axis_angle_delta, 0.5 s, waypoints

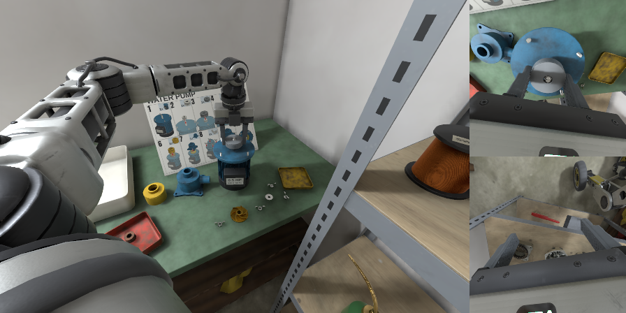R 13 -457 46, 0 0 -100, 0 100 0, 110. L 495 373 181, 1 0 -100, 68 -73 0, 55. Base. Head 39 39. Camera 106 54 519, 60 49 -63, 63 -78 0

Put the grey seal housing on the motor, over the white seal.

right position: 0.0 0.0 0.0
left position: 0.2 0.1 -0.2; rotation: 0.07 0.98 -0.20 0.4; gripper: 4.5
base: 0.0 0.0 0.0
